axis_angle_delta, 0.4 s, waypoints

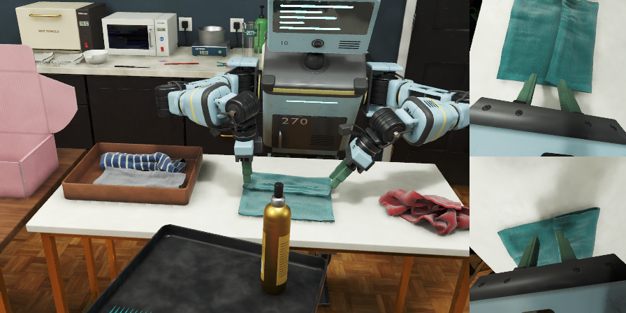R 537 -186 871, -8 8 -99, -100 0 8, 33. L 535 57 869, 0 -58 -81, -100 7 -5, 40. Base. Camera 1700 -99 1477, -90 -10 -43, -11 99 1

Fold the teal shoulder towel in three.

right position: 0.1 0.0 0.1; rotation: 0.55 -0.83 0.01 0.1
left position: 0.1 0.0 0.1; rotation: 0.32 -0.62 -0.72 0.9
base: 0.0 0.0 0.0
